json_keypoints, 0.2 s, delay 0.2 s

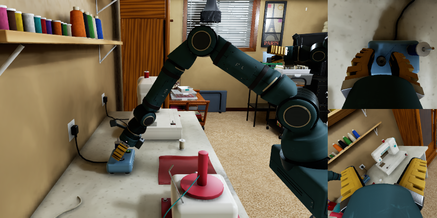R 484 97 1256, 55 83 -7, 76 -53 -37, 87. L 231 772 877, 9 54 -84, 99 -16 0, 35. Camera -668 612 1296, 97 -2 -25, -2 -100 0
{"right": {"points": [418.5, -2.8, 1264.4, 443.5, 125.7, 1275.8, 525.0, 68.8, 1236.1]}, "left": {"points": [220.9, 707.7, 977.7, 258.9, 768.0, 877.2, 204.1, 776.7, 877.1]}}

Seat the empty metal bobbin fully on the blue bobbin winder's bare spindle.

{"right": {"points": [418.5, -3.0, 1264.3, 443.5, 125.5, 1275.8, 525.0, 68.6, 1236.1]}, "left": {"points": [220.7, 707.2, 975.7, 249.4, 769.1, 875.3, 213.3, 774.9, 875.2]}}
